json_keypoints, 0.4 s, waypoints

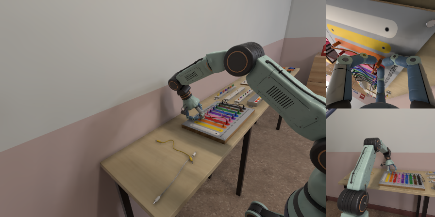R 503 -122 33, -34 -31 -89, 90 -39 -21, 18, tips 0 -19 133, 11 6 130, -16 9 133. Base. Camera 53 584 495, 66 -62 -42, -72 -69 -9
{"arm": {"points": [543.7, -84.7, 139.3, 486.3, -114.8, 36.6, 520.0, -129.4, 28.9], "thumb": [0.0, -18.8, 132.6], "index": [11.3, 6.5, 130.0], "middle": [-15.9, 9.5, 132.5]}, "base": [0.0, 0.0, 0.000]}

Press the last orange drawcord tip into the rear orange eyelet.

{"arm": {"points": [535.0, -98.7, 147.4, 484.3, -110.9, 37.2, 520.4, -135.0, 31.9], "thumb": [0.0, -18.5, 132.6], "index": [19.9, 11.5, 133.8], "middle": [-16.7, 9.7, 132.5]}, "base": [-0.1, 0.1, 0.000]}
